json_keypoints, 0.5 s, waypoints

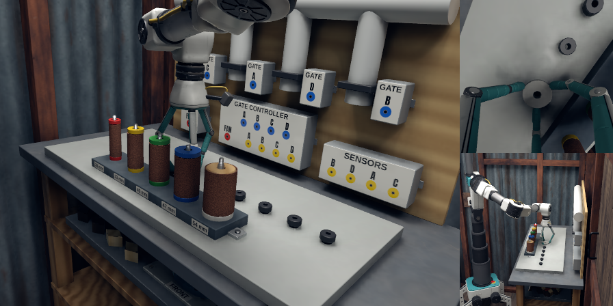R 494 -354 887, 0 0 -100, -89 46 0, 52, tips 0 -30 200, 29 17 199, -28 17 199. Base. Camera -221 -640 1196, 91 24 -32, 28 -96 7
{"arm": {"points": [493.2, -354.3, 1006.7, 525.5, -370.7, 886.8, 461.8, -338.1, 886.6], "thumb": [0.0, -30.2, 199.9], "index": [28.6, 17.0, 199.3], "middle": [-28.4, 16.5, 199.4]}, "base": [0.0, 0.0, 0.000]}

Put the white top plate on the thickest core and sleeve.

{"arm": {"points": [487.0, -358.3, 1031.6, 511.8, -370.9, 911.7, 463.1, -346.0, 911.5], "thumb": [0.0, -22.5, 197.9], "index": [19.1, 11.0, 197.4], "middle": [-18.9, 10.5, 197.4]}, "base": [-0.1, -0.1, 0.000]}
